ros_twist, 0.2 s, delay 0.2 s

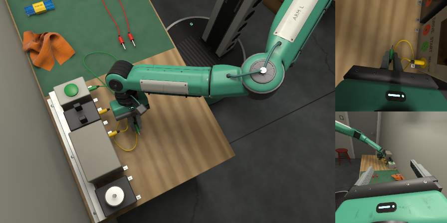R 410 -430 1218, 55 83 -8, 79 -48 38, 110. L 700 241 845, 13 50 -86, 96 -26 -1, 12. Base. Camera 831 419 1706, -27 -17 -95, -77 63 11

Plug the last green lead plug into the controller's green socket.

right_twist: {linear: {x: 0.000, y: 0.000, z: 0.000}, angular: {x: 0.00, y: 0.00, z: 0.00}}
right_gripper: {position: 0.110}
left_twist: {linear: {x: 0.030, y: 0.025, z: 0.007}, angular: {x: 0.02, y: 0.01, z: -1.05}}
left_gripper: {position: 0.000}
cmd_vel: {linear: {x: 0.000, y: 0.000}, angular: {z: 0.00}}
